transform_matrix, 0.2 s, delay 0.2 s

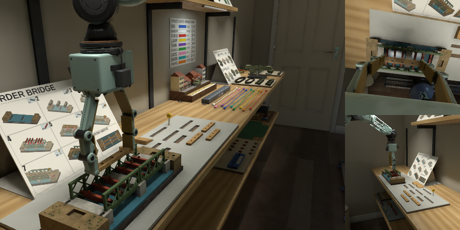R 893 524 145, -2 -2 -100, -1 -100 2, 128. Camera 490 1019 430, 42 -86 -29, -90 -44 0
matrix: 1.000 -0.009 -0.015 0.893 -0.009 -1.000 -0.018 0.524 -0.015 0.018 -1.000 0.145; gripper: 0.128

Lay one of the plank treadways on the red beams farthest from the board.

matrix: 1.000 -0.008 0.001 0.905 -0.008 -1.000 0.001 0.559 0.001 -0.001 -1.000 0.116; gripper: 0.126
